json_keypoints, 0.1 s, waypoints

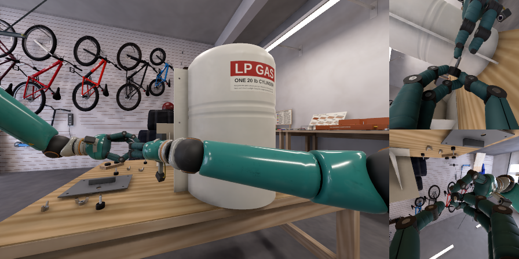R 544 310 786, 48 88 -2, -88 48 -1, 32, tips 0 -25 145, 12 25 146, -12 24 146. L 571 362 783, 49 -87 -3, -32 -15 -93, 0, tips 0 14 143, 12 -15 146, -12 9 140. Base. Head 16 0. Camera 170 24 845, 96 27 0, 27 -96 0
{"right": {"points": [486.0, 205.2, 789.0, 566.7, 297.7, 786.5, 520.9, 322.9, 786.2], "thumb": [0.0, -25.0, 145.3], "index": [11.5, 24.6, 146.1], "middle": [-11.5, 24.1, 146.0]}, "left": {"points": [512.0, 466.6, 786.4, 567.5, 360.5, 773.4, 574.1, 363.6, 792.4], "thumb": [0.0, 14.3, 143.4], "index": [11.5, -15.5, 146.2], "middle": [-11.5, 9.0, 139.6]}, "base": [0.0, 0.0, 0.000], "head": [0.274, -0.001]}

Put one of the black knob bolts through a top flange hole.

{"right": {"points": [484.5, 210.1, 798.3, 562.1, 304.3, 796.2, 522.8, 326.0, 796.6], "thumb": [0.0, -21.0, 145.3], "index": [11.5, 20.6, 146.1], "middle": [-11.5, 20.1, 146.0]}, "left": {"points": [511.9, 466.7, 787.0, 567.4, 360.6, 773.7, 574.1, 363.8, 793.1], "thumb": [0.0, -7.9, 132.3], "index": [11.5, 13.4, 132.2], "middle": [-11.5, 16.6, 134.7]}, "head": [0.266, 0.003]}
